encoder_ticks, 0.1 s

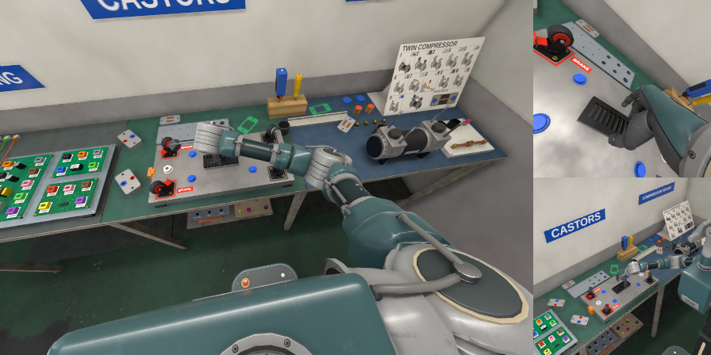R joints 54 11 -71 91 20 -86 69, 579 96 102, 0 1 -100, 100 -1 0, 42, tips 15 8 125, 15 86 125, 7 44 74, -10 40 66, -21 39 59. Torso joints 732. Base. Head -10 60. Camera 139 -13 656, 48 -9 -87, -17 -98 0
2668,2178,1239,3085,2271,1067,2837,42,15,8,125,15,86,125,7,44,74,-10,40,66,-21,39,59,732,0,0,2048,1934,2730

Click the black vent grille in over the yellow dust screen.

2692,2197,1265,3148,2299,1010,2829,44,15,7,125,15,87,125,7,44,75,-10,40,65,-21,39,59,733,0,0,2048,1935,2729
